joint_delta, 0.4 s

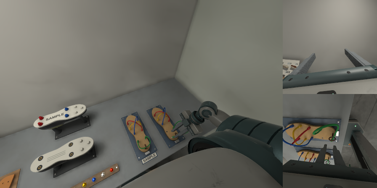R joints -38 42 21 138 66 -86 119, 257 -341 933, 11 40 -91, -99 15 -6, 27. L joints -28 43 67 144 -107 52 23, 429 511 1355, 99 -9 -7, -7 -96 28, 128. Torso joints 878. Base. Head -27 49. Camera 121 -35 1601, 59 -30 -75, -45 -89 0

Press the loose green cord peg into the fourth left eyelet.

R516464449503408493573500 L500500500500500499499500 B500500500
